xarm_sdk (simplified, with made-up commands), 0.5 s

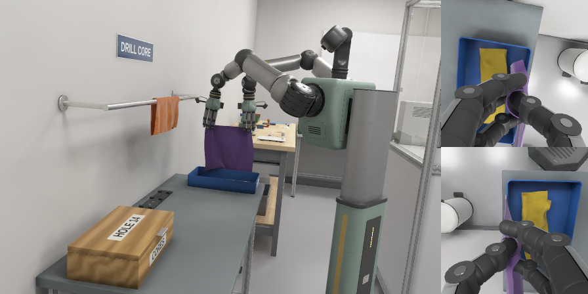R 551 -14 295, -6 -6 -100, -68 73 -1, 0, tips 0 -6 145, 23 -6 143, 0 9 150, -23 -3 144. L 704 127 292, 10 10 -99, 68 -74 0, 0, tips 0 4 144, 23 3 144, 0 -11 149, -23 7 143. Base. Camera -824 1421 534, 73 -66 -17, -66 -75 7
right.set_servo_cartesian([551.2, -14.4, 294.6, -179.7, -4.7, -136.9])
right.set_gripper_position(0)
right.move_thumb(0.0, -6.1, 144.7)
right.move_index(23.0, -6.2, 143.5)
right.move_middle(0.0, 9.4, 150.2)
right.move_ring(-23.0, -3.2, 144.0)
left.set_servo_cartesian([704.4, 127.3, 292.3, -179.7, -7.8, 42.4])
left.set_gripper_position(0)
left.move_thumb(0.0, 3.8, 144.5)
left.move_index(23.0, 3.3, 144.0)
left.move_middle(0.0, -11.1, 149.2)
left.move_ring(-23.0, 6.6, 143.5)
base.move(0.0, 0.0, 0.0)

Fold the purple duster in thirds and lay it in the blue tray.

right.set_servo_cartesian([552.4, -15.0, 293.5, -179.7, -4.7, -136.9])
right.move_thumb(0.0, 5.6, 138.9)
right.move_index(23.0, -5.9, 143.7)
right.move_middle(0.0, -6.9, 143.7)
right.move_ring(-23.0, -4.0, 143.5)
left.set_servo_cartesian([704.2, 127.4, 292.5, -179.8, -7.8, 42.4])
left.move_thumb(0.0, -8.4, 138.5)
left.move_index(23.0, 2.7, 143.6)
left.move_middle(0.0, 3.1, 143.1)
left.move_ring(-23.0, 6.8, 143.3)
base.move(-0.1, 0.0, 0.0)
